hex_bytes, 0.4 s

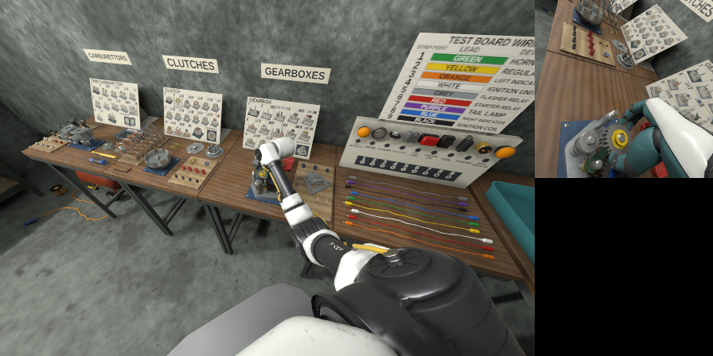R -21 577 587, 0 100 0, -60 0 80, 45, tips 16 15 124, 24 76 125, 6 75 125, -10 43 56, -22 42 51. Base. Head -29 46. Camera 688, 0 72 69, 100 0 0

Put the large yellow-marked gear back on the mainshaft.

7FA803874800800800AF8800800800800800800800800800800800800800800800800800800800800
